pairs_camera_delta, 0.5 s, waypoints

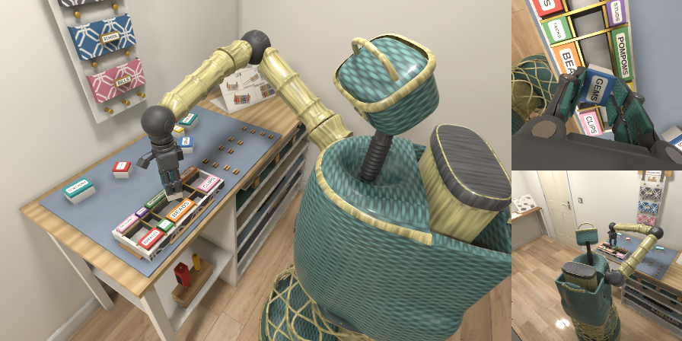R -272 43 906, -4 76 65, -48 -59 65, 41. Base. Camera 768, 3 -75 -66

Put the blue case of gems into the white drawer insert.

position x=+66 y=-5 z=+30 rotation rx=+0.9 ry=-23.1 rz=-20.6 grip=-5 | base forward=+0 left=+0 turn_left=+0.0
